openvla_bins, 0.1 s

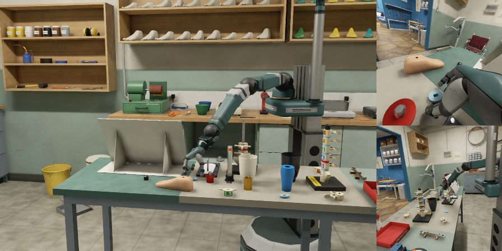R 26 228 1644, 10 95 -30, -98 4 -20, 37, tips 15 11 125, 15 83 126, 7 43 74. Base. Camera 546, 0 -98 -18

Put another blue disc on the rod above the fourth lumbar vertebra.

128 131 128 128 128 128 98 128 128 128 128 128 128 128 128 128 128 128 128
